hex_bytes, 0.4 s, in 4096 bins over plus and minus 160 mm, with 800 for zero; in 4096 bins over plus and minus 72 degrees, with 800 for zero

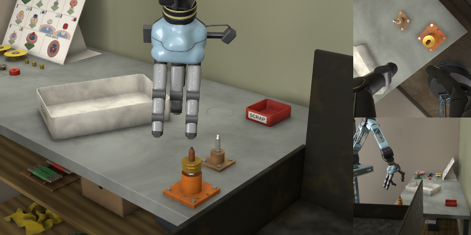R -1 373 987, -2 94 33, -6 33 -94, 55, tips 0 -41 176, 30 124 157, 0 38 178, -30 124 157. Camera 603, 0 40 92, 100 1 0

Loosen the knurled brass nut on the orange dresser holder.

8958488B974782E9B9A22800800800800800800800800800800800800
